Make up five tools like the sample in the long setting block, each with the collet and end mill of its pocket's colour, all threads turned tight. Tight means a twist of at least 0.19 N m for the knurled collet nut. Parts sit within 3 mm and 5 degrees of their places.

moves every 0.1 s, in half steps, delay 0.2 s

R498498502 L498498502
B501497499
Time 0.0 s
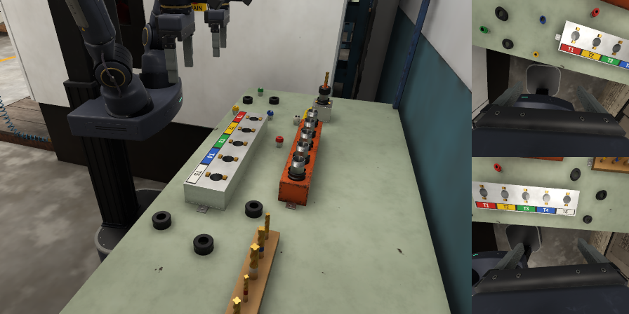C532 R468559433500600500486500401110e398494468 L486567519500600500486500401110e448494586

B505488495
L498500500 B509476490
B513464486
B517454482
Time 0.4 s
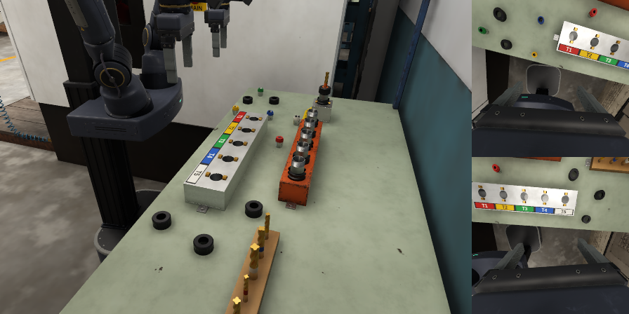C532 R467558428500600500484500401110e398494464 L487567514500600500484500401110e449494580

B520447479
B521441477
B522439476
B522438476
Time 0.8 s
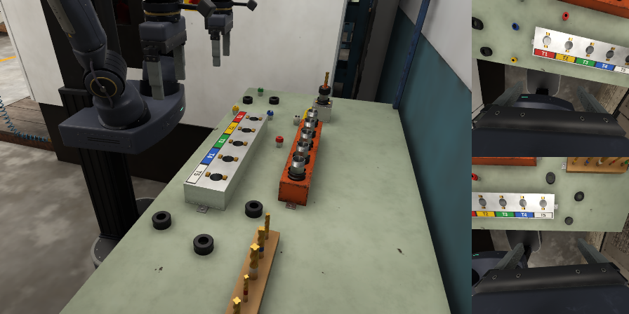C532 R465559400500600500478500402110e398494441 L489567485500600500478500402110e455494554

B521442477
B519447479
B516455482
B513463486
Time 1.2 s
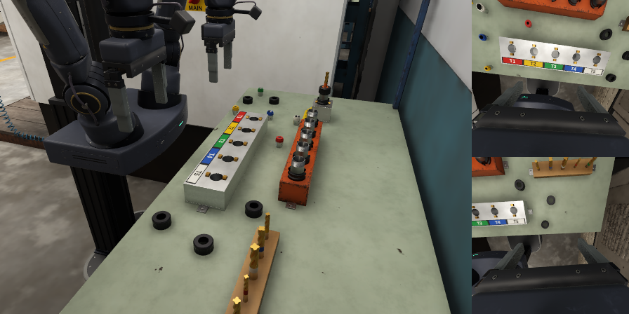C532 R459559369500600501472500404110e395494415 L489567452500600501472501404110e460494524

B510474490
B505487494
hold
hold
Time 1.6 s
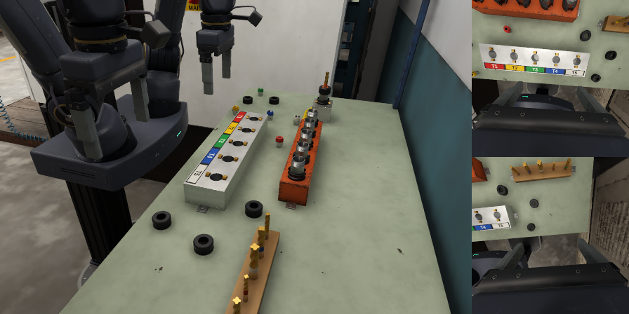C532 R456559355500600501469500405110e393494403 L488567437500600501469500405110e462494510

hold
hold
hold
hold
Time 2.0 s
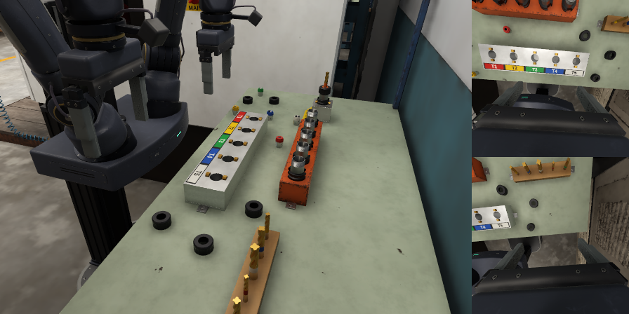C532 R455558356500600500469500405110e393494403 L488567438500600500469500405110e462494510

hold
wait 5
R497496505 L497498505
hold
hold
